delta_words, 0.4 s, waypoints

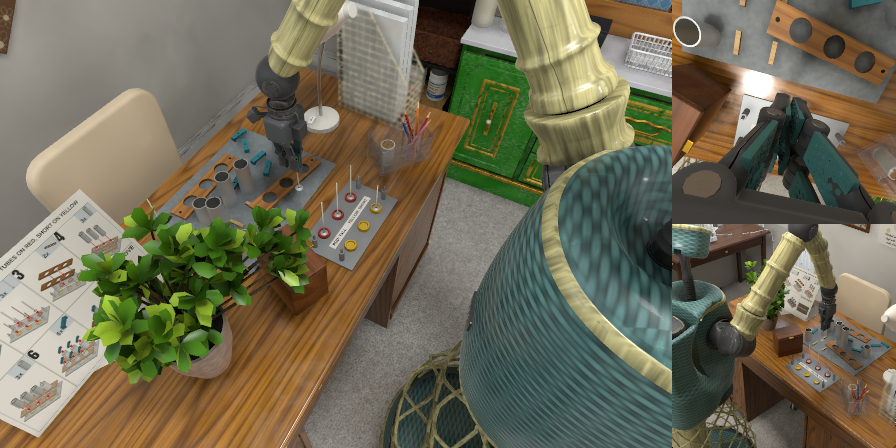R -128 723 724, 0 100 0, 51 0 86, 2. Base. Camera 942, -2 80 59, 100 3 0

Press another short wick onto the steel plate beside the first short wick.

R right 146 down 63 near 32 tipaway 0 close 2 B500500500
